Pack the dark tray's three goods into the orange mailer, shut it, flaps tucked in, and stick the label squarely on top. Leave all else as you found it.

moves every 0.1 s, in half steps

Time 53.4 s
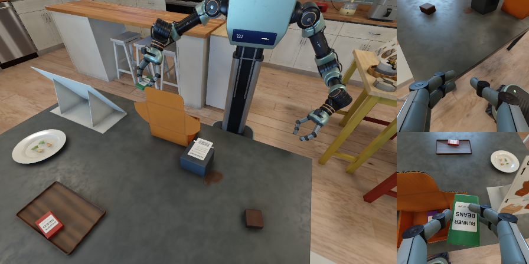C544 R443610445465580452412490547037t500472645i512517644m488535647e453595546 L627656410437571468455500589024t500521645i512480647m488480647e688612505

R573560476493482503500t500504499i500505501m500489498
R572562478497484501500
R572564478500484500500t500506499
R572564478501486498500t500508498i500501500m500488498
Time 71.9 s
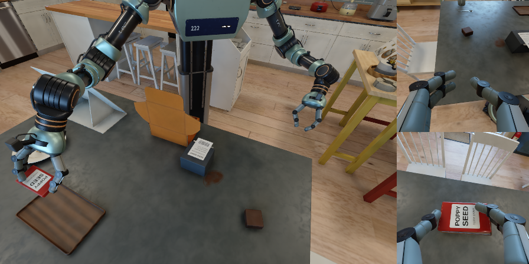C544 R399606313465580451407478531072t500452646i512529645m488553646e407576419 L614628397462571441416500555024t500521645i512480647m488480647e620585509

R499456502e503458499 L499456502e498460496
R501456503e503458499 L501456503e498460496
R501456503e503458499 L501456503e499458497
R501460503e503460499 L501462503e495462497
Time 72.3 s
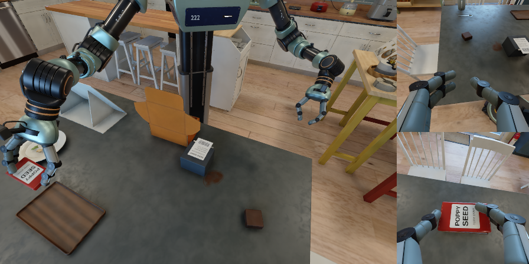C544 R399597313465580451407478531072t500452646i512529645m488553646e407567419 L614619397462571441416500555024t500521645i512480647m488480647e620576509

R501468503e504464500 L501470503e491468495
R501484503e504482500 L501486503e493484496
L499494502
R499498502
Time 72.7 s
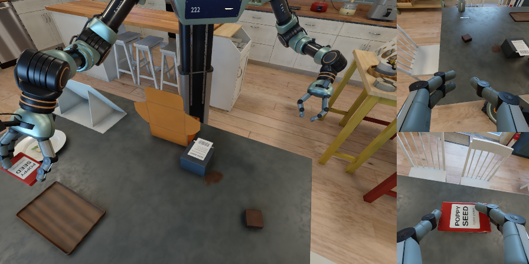C544 R399593313465580451407478531072t500452646i512529645m488553646e408562419 L614615397462571441416500555024t500521645i512480647m488480647e619571509

hold
hold
hold
B499503496
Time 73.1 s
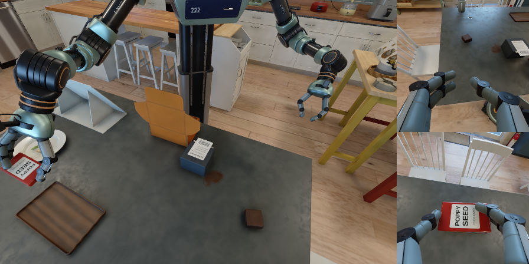C544 R399593313465580451407478531072t500452646i512529645m488553646e408562419 L614615397462571441416500555024t500521645i512480647m488480647e619571509

B497510487
B493520475
B490530462
B488539450
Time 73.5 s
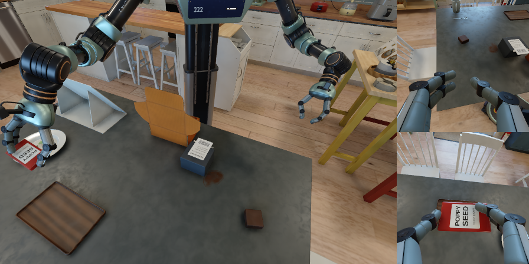C544 R391594329461580455410478539072t500452646i512529645m488553646e409562431 L613615393457571444421501562024t500521645i512480647m488480647e626571506

B487546441
B485553433
B483558427
B483560423
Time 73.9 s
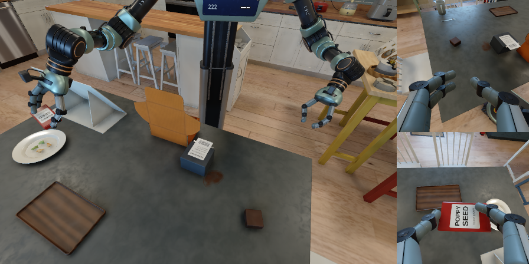C544 R381593368452580463420478556072t500452646i512529645m488553646e418562462 L611615386446571454436501576024t500521645i512480647m488480647e646571494

B483561421
B484560423
B484558427
B485554432
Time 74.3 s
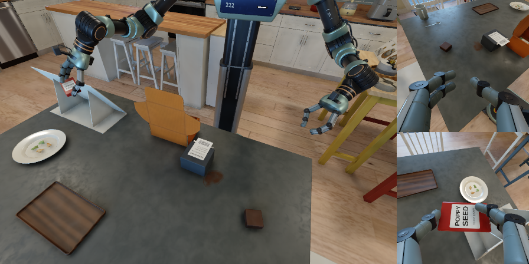C544 R379593412445580475435478572072t500452646i512529645m488553646e436562496 L607615378437571467454501589024t500521645i512480647m488480647e665572476

B486547439
B488539449
B491531460
B494521472
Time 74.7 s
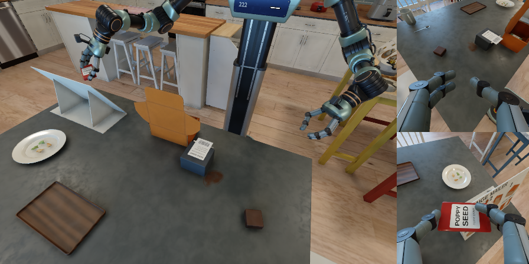C544 R383593437442580482445478580072t500452646i512529645m488553646e453562516 L604615374433570476466500594024t500521645i512480647m488480647e675572460

B496511485
hold
hold
hold
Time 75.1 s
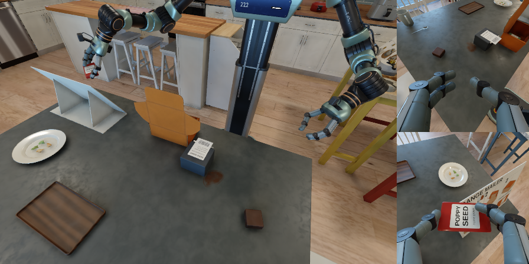C544 R383593442442580484447478582072t500452646i512529645m488553646e456562520 L603615373433571478469500595024t500521645i512480647m488480647e677571458

hold
hold
hold
R525506513507494504500
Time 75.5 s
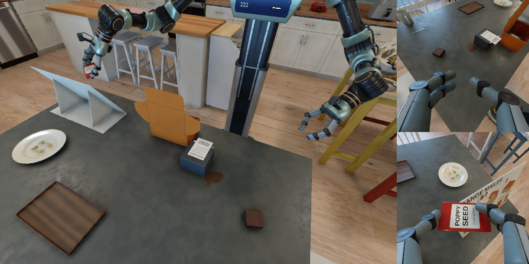C544 R383593443442580484447478582072t500452646i512529645m488553646e456562520 L603615373433571478469500595024t500521645i512480647m488480647e677571458

R547520523513488506500
R573532530517482506500
R589538531520476505500
R599546525517472503500
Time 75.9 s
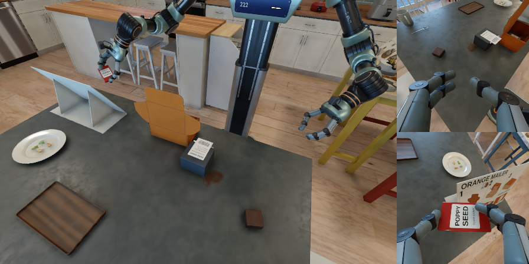C544 R399601449440579485436465569072t500452646i512529645m488553646e460566530 L603615373433571478469500595024t500521645i512480647m488480647e677571458

R597546517512474500500
R595548509509474496500
R597550502506472494500
R595550494500474493500
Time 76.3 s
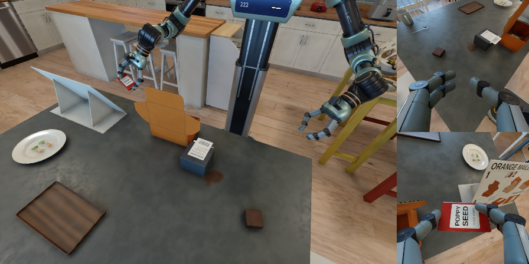C544 R418611450445581480425462554072t500452646i512529645m488553646e469572539 L603615373433571478469500595024t500521645i512480647m488480647e677571458

R595550490496474491500
R592550483493476489500
R592550479488478488500
R590548475486480489500
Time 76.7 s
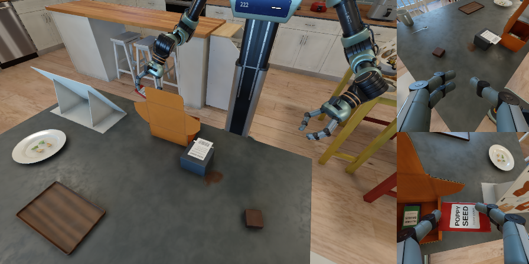C544 R438622446455583466414471542072t500452646i512529645m488553646e482580543 L603615373433571478469500595024t500521645i512480647m488480647e677571458

R593548474484480488500
R593544474481484489500
R596542476479486488500
R597538479479488488500
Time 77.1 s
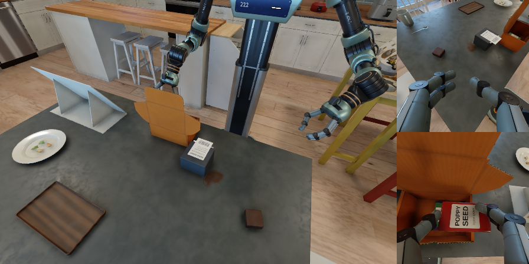C544 R461633439469580449407485533072t500452646i512529645m488553646e500586545 L603615373433571478469500595024t500521645i512480647m488480647e677571458

R594534484480490490500
R580528492482494491500
R558518497487498494500
R529508501493500496500
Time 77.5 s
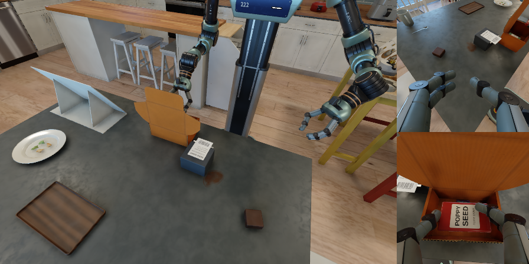C544 R477638436475576440405493531072t500452646i512529645m488553646e517588546 L603615373433571478469500595024t500521645i512480647m488480647e677571458

R511502502
hold
hold
hold
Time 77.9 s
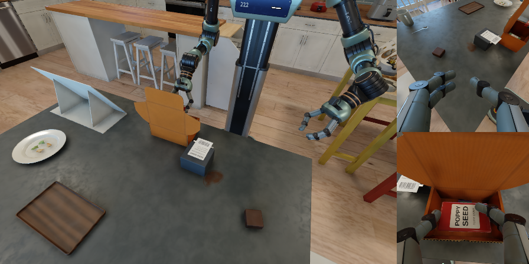C544 R477639436475575439405494531072t500452646i512529645m488553646e519588547 L603615373433571478469500595024t500521645i512480647m488480647e677572458

hold
R498498503
R498500503
hold
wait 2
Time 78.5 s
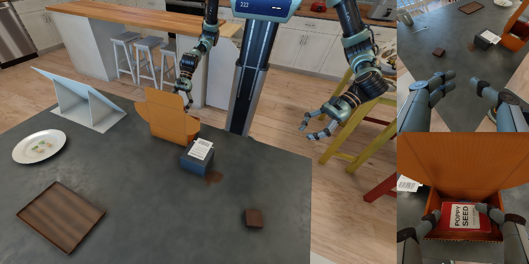C544 R477639437475575439405494531072t500452646i512529645m488553646e519588547 L603615373433571478469500595024t500521645i512480647m488480647e677571458

R494514491
R488530481
R484542476
R484548476
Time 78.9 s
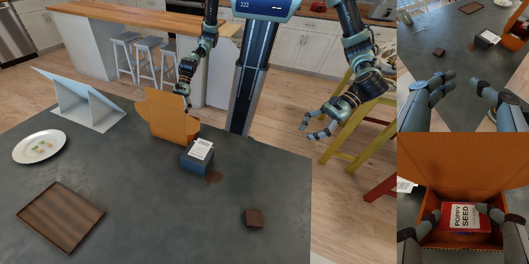C544 R474645433475576439405494531072t500452646i512529645m488553646e517589542 L603615373433571478469500595024t500521645i512480647m488480647e677572458

R487554483
R494558491
R498554499
R500544500
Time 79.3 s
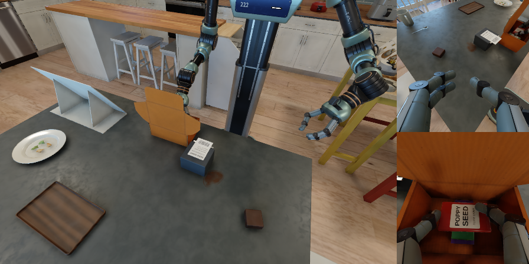C544 R473656430475576439405494531072t500452646i512529645m488553646e516590536 L603615373433571478469500595024t500521645i512480647m488480647e677571458

R501534503
R499526502
R499520502
R499516502t500511499m500483500
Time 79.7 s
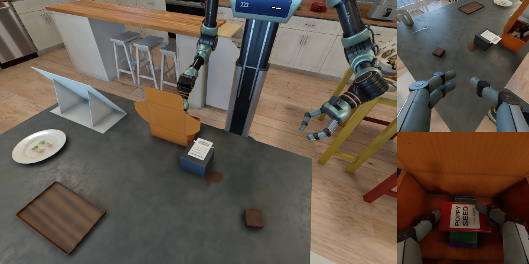C544 R473664430475575439405494531072t500452646i512529645m488553646e516591534 L603615373433571478469500595024t500521645i512480647m488480647e677571458

R501510503t500504500m500494500
Rt500499500i500501500m500501500
Rt500498500i500502500m500502500
Rt500497500i500504500m500503500
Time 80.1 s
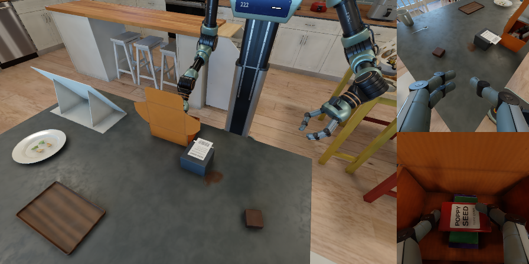C544 R473665430475575439405494531075t500451646i512530645m488555646e516591534 L603615373433571478469500595024t500521645i512480647m488480647e677571458

Rt500496500i500505500m500504500
Rt500489500i500521501m500511500
Rt500488500i500528501m500511500
Rt500492500i500524501m500506500
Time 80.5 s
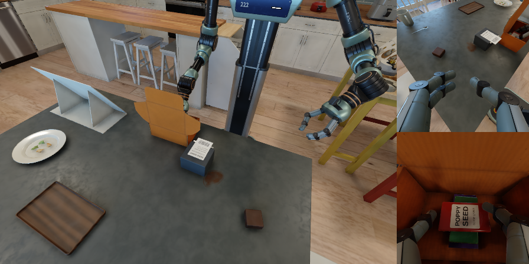C544 R473665430475575439405494531092t500443646i512542646m488563646e516591534 L603615373433571478469500595024t500521645i512480647m488480647e677571458

Rm500499500
Rm500495501
hold
Rm500497500
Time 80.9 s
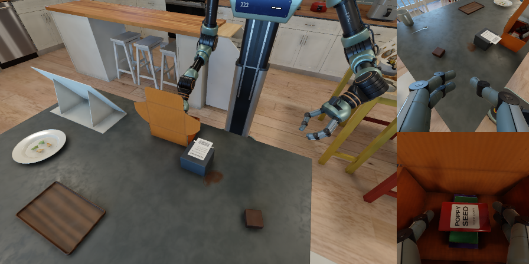C544 R473665430475575439405494531106t500438646i512560647m488563647e516591534 L603615373433571478469500595024t500521645i512480647m488480647e677571458

hold
hold
R500476507
R503454511
R505436515
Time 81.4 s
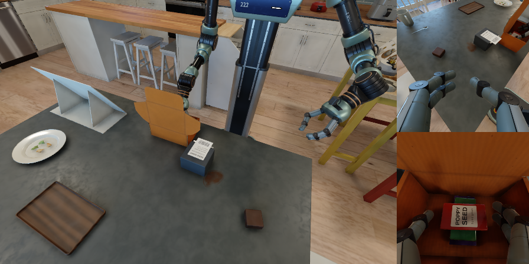C544 R473660431475576439405494531106t500438646i512560647m488561647e516590536 L603615373433571478469500595024t500521645i512480647m488480647e677571458

R507424516500498500500t500504500i500496500m500496500
R515428514500490500500t500511500i500488500m500488500
R521438508500480500500t500511500m500488500
R523454505503472499500t500509500i500489500m500488500
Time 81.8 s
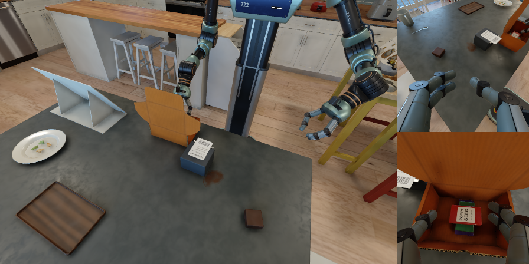C544 R476646433479576438403493524088t500447646i512551647m488552647e516589543 L603615373433571478469500595024t500521645i512480647m488480647e677571458

R524468503503468499500t500505500i500488500m500488500
R522474502503466499500t500504500i500488500m500488500
R522476506503466499500t500505500i500488500m500488500
R521478508502466501500t500508500i500488500m500488500
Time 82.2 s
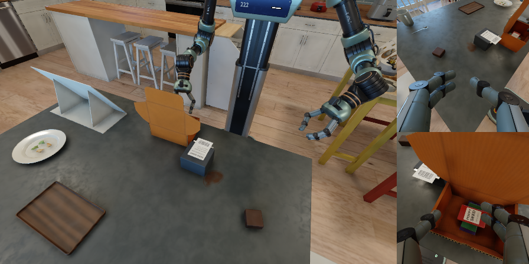C544 R482640434495577437400493500069t500452646i512538647m488538647e511588546 L603615373433571478469500595024t500521645i512480647m488480647e677572458

R520480510502466501500t500509500i500488500m500488500
R520480510502466501500t500509500i500488500m500488500
R522478511503468499500t500512500i500489500m500489500
R517482510503476499500t500512500i500494500m500495500
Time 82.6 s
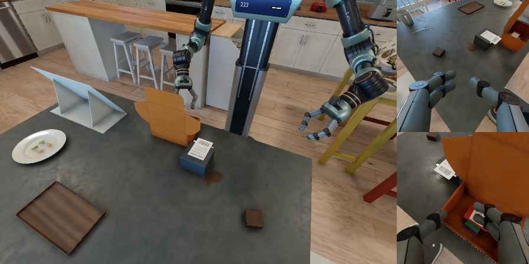C544 R487636436510578439403492475044t500464646i512524647m488525647e505586548 L603615373433571478469500595024t500521645i512480647m488480647e677571458

R511486509502482501500t500512500i500496500m500496500
R506492506t500502500
Rt500505498i500494498m500493498
Rt500503500i500499500m500499500
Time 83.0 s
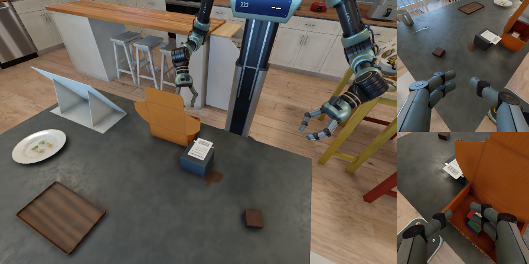C544 R488634437514579440406492467030t500473646i512520647m488520646e503586548 L603615373433571478469500595024t500521645i512480647m488480647e677571458

Rt500508498i500496499m500497499
Rt500502501i500502501m500502501
Rt500502500i500499500m500499500
Ri500502501m500502501
R500498500t500501500i500502500
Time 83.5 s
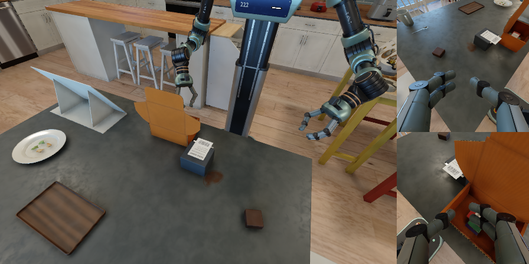C544 R488634437514579440406492467024t500478645i512519647m488519646e503586548 L603615373433571478469500595024t500521645i512480647m488480647e677571458

hold
hold
hold
B501497500
B502488500
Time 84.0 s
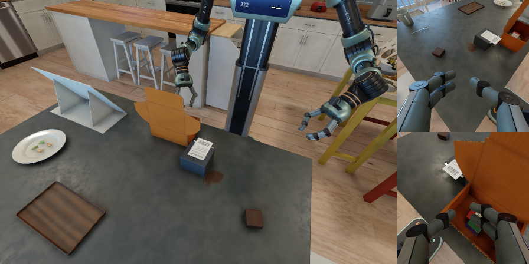C544 R488634436514579440406492467025t500478645i512520646m488520647e503586548 L603615373433570478469500595024t500521645i512480647m488480647e677571458

B503476499
B504463499
B506453499
B508445499
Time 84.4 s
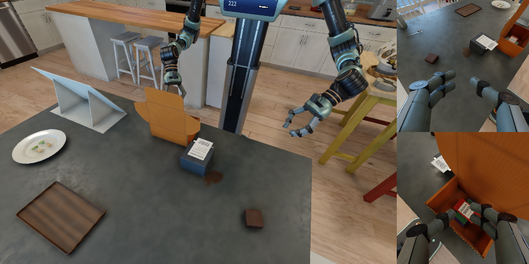C544 R471634441514579440406492468025t500478645i512520646m488520647e488586552 L586615377433570478469500595024t500521645i512480647m488480647e662572461

B509439499
B509436499
B508436499
B508438499
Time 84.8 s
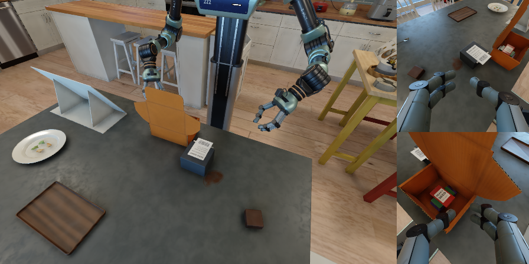C544 R444634448514579440406492468025t500478645i512520646m488520647e463586558 L558615384433571478469500595024t500521645i512480647m488480647e636572467

B507443499
B506452499
B505462499
B504473500
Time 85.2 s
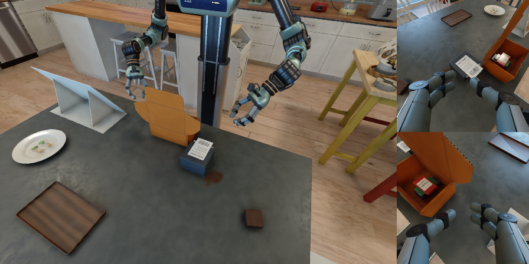C544 R424634454514579440405493468025t500478645i512520646m488520647e442586564 L538615390433571478470501595024t500521645i512480647m488480647e615571473

B502485500
hold
hold
hold
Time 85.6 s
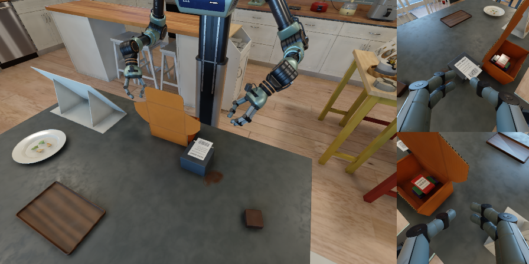C544 R422634454514579440405492468025t500478645i512520646m488520647e438586565 L537615390433571478470500595024t500521645i512480647m488480647e612571474

hold
hold
hold
hold
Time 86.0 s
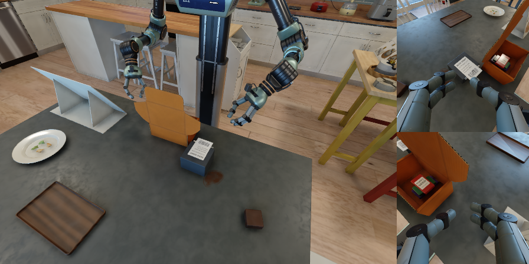C544 R422634454514579440405492468025t500478645i512520646m488520647e438586565 L537615390433571478470500595024t500521645i512480647m488480647e611572474

hold
hold
R505480491502492501500 L481498505498508499500
R509462477502484501500 L456500506498516496500
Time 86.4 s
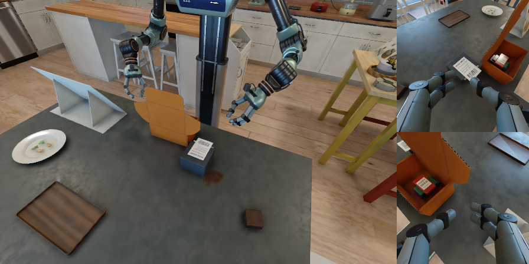C544 R423631453515579441407492465025t500478645i512520646m488520647e438586564 L534615390432571480474501596024t500521645i512480647m488480647e610573474

R512446465503476502500 L436500506500526493500
R510442460505470503500 L426498507501530491500
R509444459507468504500 L424496510500532488500
R508452460507466504500 L429496513501534487500
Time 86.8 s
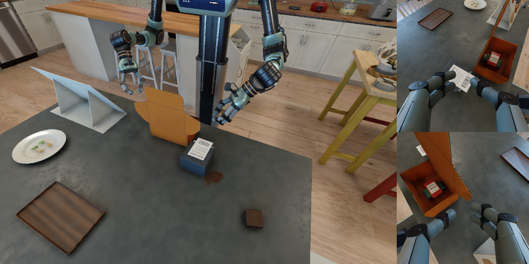C544 R426620444525582449417491445025t500479645i512520646m488520647e435589550 L519615392435576496496502600025t500521645i512480647m488480647e590582468

R504464463508468502500 L441496513500532484500
R502472462509468501500 L448498516499530483500
R500482465511468502500 L457500516497530482500
R502488466510466503500 L463500519498530480500
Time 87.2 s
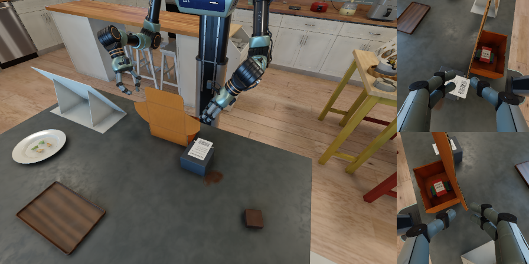C544 R426615437534585460431494428025t500479645i512521646m488520647e433588532 L509616395444582507516502599025t500521645i512480647m488480647e571584463

R501496471510468503500 L470502519498528480500
R504500474509468505500 L474502519495526481500
R505504480509468505500 L482502517496522484500
R506506487509470505500 L489502514498516487500
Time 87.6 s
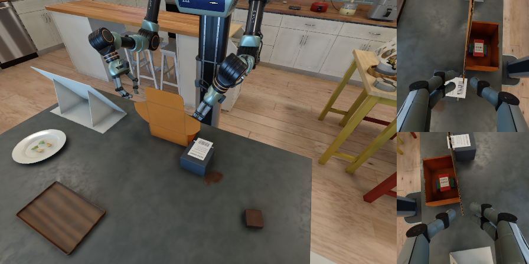C544 R427616431540589477453498412025t500479645i512521646m488520647e433585517 L503617399459590516536500593025t500521645i512480647m488480647e557584461

R506504494509476505500
R507502497506484506500 L501498503499502497500
R504500500502492504500
hold
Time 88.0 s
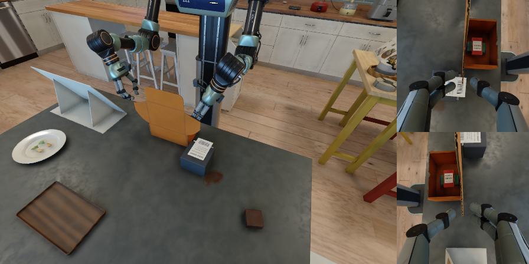C544 R428617430539591484462500407025t500479645i512520646m488520647e435584511 L503617399461591516538500592025t500521645i512480647m488480647e555584461

hold
hold
hold
hold
R502500501
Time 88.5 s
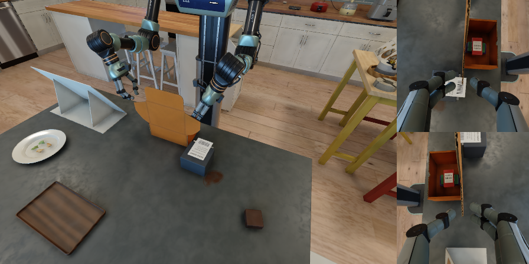C544 R428617430539591484462500407025t500479645i512520646m488520647e435584511 L503617399461591516538500592025t500521645i512480647m488480647e555584461

hold
L501498503
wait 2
R511514502 L492516505500502500500
R521532501498502499500 L486532508
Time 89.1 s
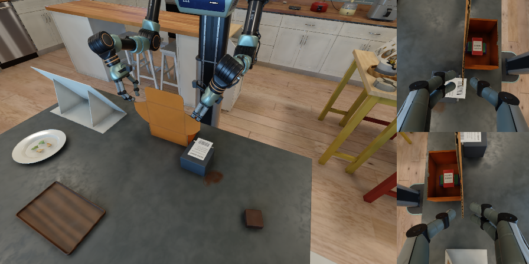C544 R429619430539591484462500408025t500479645i512520646m488520647e436584511 L502620399461591517539500592025t500521645i512480647m488480647e554584462

R522540499 L485540510500502500500
R518538497500502500500 L486536508
R519536495 L486536508
R516530496 L486530508
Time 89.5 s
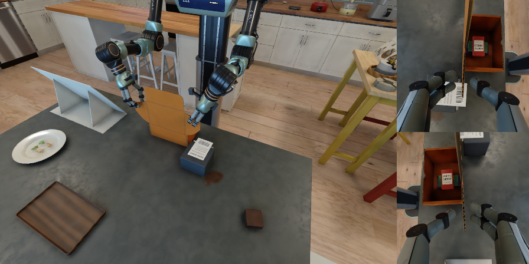C544 R433628429539590483461500408025t500479645i512520646m488520647e440585512 L499628401461591517539500592025t500521645i512480647m488480647e552584464

R508516498 L492518505
hold
R502498501
Rt500503500i500496500m500495500 Lt500496500i500505500m500505500
Rt500504500i500495500 L501498503i500506500m500506500
